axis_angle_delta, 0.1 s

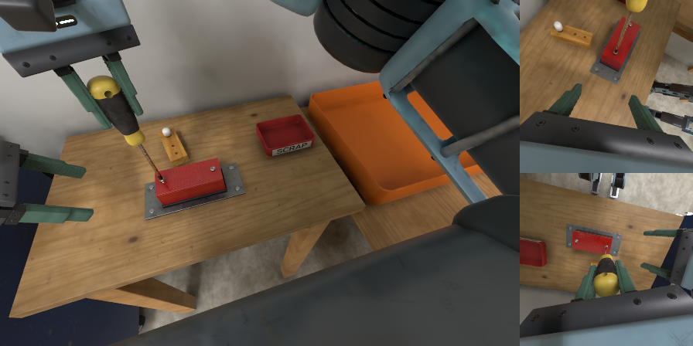R 477 90 220, -4 1 -100, -41 91 2, 31. L 452 206 108, 14 -55 -82, -97 -26 1, 85. Base. Camera 198 -22 400, 56 -17 -81, -30 -96 0

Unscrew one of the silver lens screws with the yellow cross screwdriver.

right position: -0.1 0.1 -0.3; rotation: 0.00 -0.02 1.00 25.8; gripper: 0.0
left position: 0.0 0.0 0.0
base: 0.0 0.0 0.0
